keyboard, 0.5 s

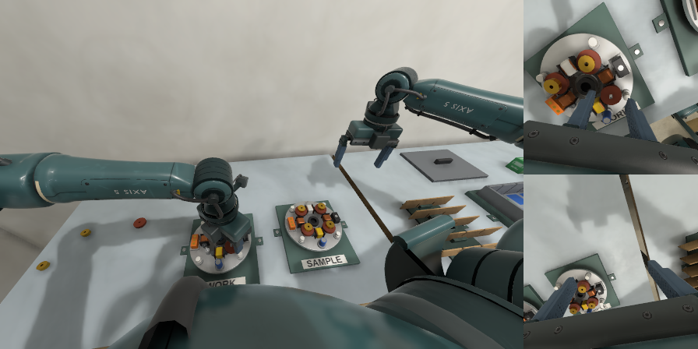R 280 320 397, -1 100 0, 100 1 -1, 110. L -78 411 204, 0 100 0, 80 0 -60, 47. Base. Camera 1296, 0 68 74, 100 0 0

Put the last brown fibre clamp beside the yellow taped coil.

L> a97 r18 w31 q10 z6
